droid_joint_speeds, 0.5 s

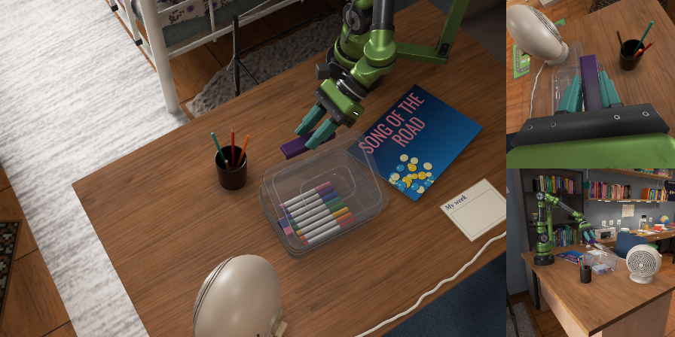R joints -47 -1 -40 123 -77 48 -88, 418 -75 240, 55 -52 -65, -75 -65 -12, 31. Camera 1067 -18 1172, -50 -14 -85, -23 97 -2

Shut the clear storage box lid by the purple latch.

[0.17, 0.17, -0.09, 0.51, -1.01, -0.60, 1.57, 0.99]
